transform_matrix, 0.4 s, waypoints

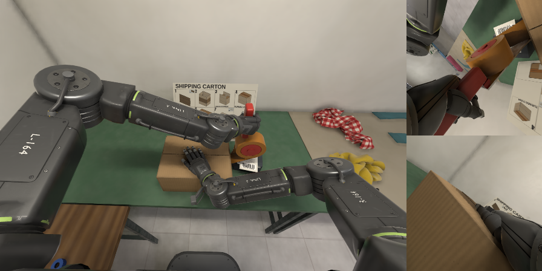R 454 47 866, 41 24 -88, 78 41 48, 26, tips 47 87 62, 22 122 78, 4 129 85, -14 122 81, -33 104 71. L 534 -143 1088, 96 -22 -18, 27 90 35, 0, tips 12 -25 107, 17 -32 89, 4 -26 70, -9 -29 69, -16 -23 66. Base. Camera 130 0 1448, 66 1 -75, 2 -100 0
right matrix: -0.475 0.777 0.414 0.454 0.880 0.413 0.235 0.047 0.012 0.476 -0.880 0.866; gripper: 0.026; thumb: 0.047 0.087 0.062; index: 0.022 0.122 0.078; middle: 0.004 0.129 0.085; ring: -0.014 0.122 0.081; little: -0.033 0.104 0.071
left matrix: -0.083 0.271 0.959 0.534 0.383 0.897 -0.220 -0.143 -0.920 0.349 -0.178 1.088; gripper: 0.000; thumb: 0.012 -0.025 0.107; index: 0.017 -0.032 0.089; middle: 0.004 -0.026 0.070; ring: -0.009 -0.029 0.069; little: -0.016 -0.023 0.066
base: 0.000 0.000 0.000

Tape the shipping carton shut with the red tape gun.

right matrix: -0.474 0.778 0.412 0.454 0.880 0.415 0.229 0.047 0.007 0.471 -0.882 0.862; thumb: 0.048 0.086 0.062; index: 0.022 0.120 0.081; middle: 0.003 0.130 0.082; ring: -0.015 0.121 0.082; little: -0.034 0.103 0.072
left matrix: -0.085 0.273 0.958 0.534 0.322 0.918 -0.233 -0.123 -0.943 0.289 -0.165 1.113; thumb: 0.008 -0.041 0.103; index: 0.016 -0.026 0.085; middle: 0.005 -0.023 0.065; ring: -0.009 -0.028 0.064; little: -0.013 -0.022 0.059
